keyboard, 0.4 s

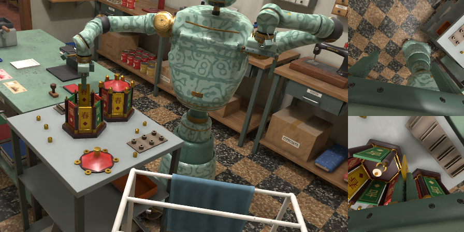R -324 683 1374, 1 100 0, -21 0 98, 4. L 377 444 1201, 0 100 -1, -95 0 30, 110. Base. Camera 852, 7 50 87, 99 -13 0

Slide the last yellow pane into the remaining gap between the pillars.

R> d3 f6 s14 q3 x4
